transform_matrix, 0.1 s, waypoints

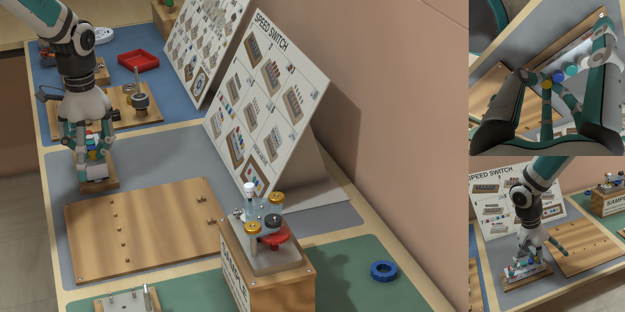R 505 385 872, 0 0 -100, 100 -8 0, 14, tips 0 -16 146, 100 -33 140, 9 12 146, -9 12 146, -98 -32 141. Camera 335 -1027 1642, 28 82 -50, 93 -35 -6
matrix: 0.084 0.996 0.002 0.505 0.996 -0.084 0.002 0.385 0.002 0.001 -1.000 0.872; gripper: 0.014; thumb: 0.000 -0.016 0.146; index: 0.100 -0.033 0.140; middle: 0.009 0.012 0.146; ring: -0.009 0.012 0.146; little: -0.098 -0.032 0.141

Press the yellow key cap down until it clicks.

matrix: 0.082 0.997 -0.002 0.505 0.997 -0.082 -0.005 0.385 -0.005 -0.002 -1.000 0.878; gripper: 0.000; thumb: 0.000 -0.005 0.139; index: 0.094 -0.030 0.144; middle: 0.003 0.004 0.141; ring: -0.002 0.002 0.139; little: -0.096 -0.031 0.142
